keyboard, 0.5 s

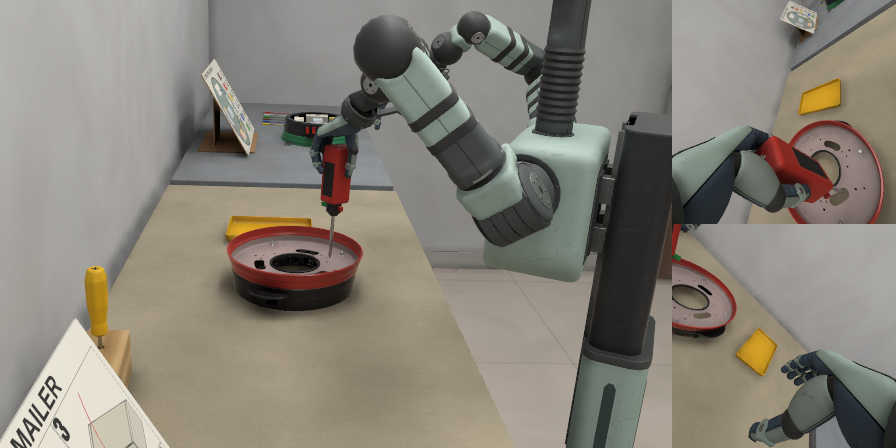R 150 333 1640, 0 100 0, -99 0 16, 70, tips 12 -2 104, 17 81 106, 3 81 105, -11 81 102. L 18 358 1334, 0 100 0, 77 1 -63, 37, tips 13 -13 104, 17 -61 105, 3 -63 105, -11 -56 102. Base. Camera 611, 2 33 94, 100 -5 0

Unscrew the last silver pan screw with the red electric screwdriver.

L> a13 s52 x15
